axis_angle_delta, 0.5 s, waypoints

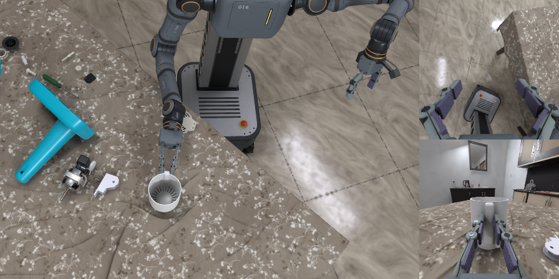R 622 -304 114, 99 -14 3, -14 -99 0, 19. L 423 336 276, 39 -3 -92, 48 -85 23, 106. Camera 1162 -366 1549, -41 13 -90, 7 99 11

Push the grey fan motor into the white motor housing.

right position: -0.1 -0.2 -0.4; rotation: 0.14 0.99 -0.03 1.8; gripper: 4.0
left position: 0.0 -0.1 0.0; rotation: 0.70 -0.71 -0.04 0.1
